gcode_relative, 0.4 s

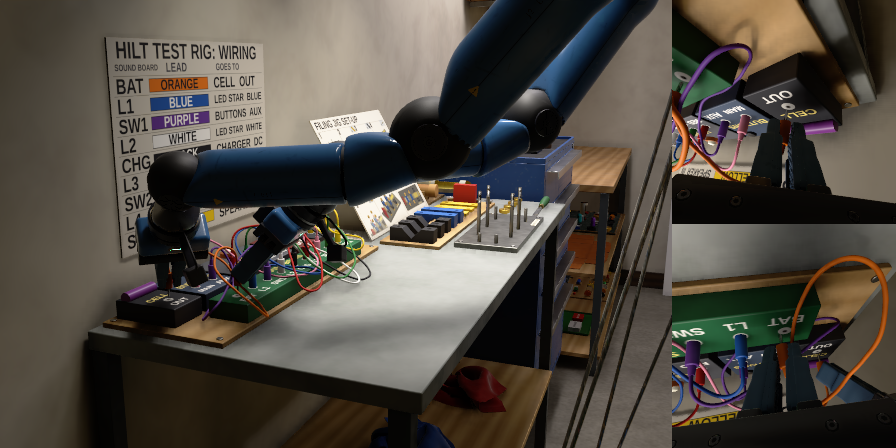R 616 182 928, 66 15 -74, -17 98 4, 11. L 704 255 930, 48 -47 -74, 70 71 0, 11. Base. Camera 42 1092 1236, 41 -89 -22, -91 -42 -1

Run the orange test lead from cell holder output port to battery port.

T1 G91 G1 X-0.8 Y5.1 Z0.9 A0.0 B0.0 C0.0 S0.3
T2 G91 G1 X0.0 Y0.0 Z0.0 A0.0 B0.0 C0.0 S0.0
